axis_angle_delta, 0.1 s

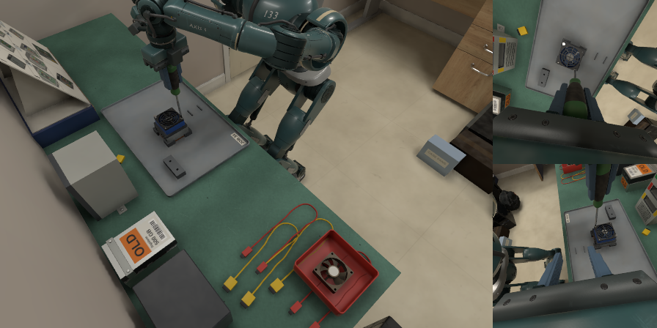R 415 -80 231, 0 71 -71, 100 0 1, 48. L 498 73 222, 1 0 -100, -99 -16 -1, 29. Base. Camera 774 722 778, -37 -44 -82, -76 65 -1

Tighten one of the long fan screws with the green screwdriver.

right position: 0.0 0.0 0.0
left position: 0.1 0.0 -0.2; rotation: 0.00 0.00 -1.00 30.1; gripper: 0.0
base: 0.0 0.0 0.0
